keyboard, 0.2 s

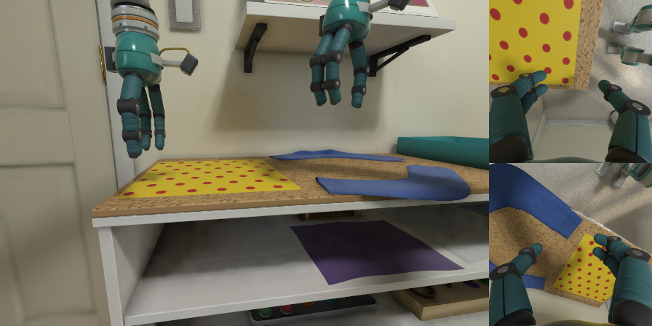R 159 -39 368, 0 100 -2, -77 -1 -63, 78, tips 0 -52 146, 12 43 147, -12 43 147. L -152 33 333, 0 100 -2, 17 -2 -99, 79, tips 0 52 146, 12 -44 147, -12 -44 147. Base. Camera 897, 0 19 98, 100 0 0

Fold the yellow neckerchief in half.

R> a12 f11 q8 x16 thumb 0 5 0 index 0 -3 0 middle 0 -3 0 L> f4 k1 x16 thumb 0 -5 0 index 0 3 0 middle 0 3 0
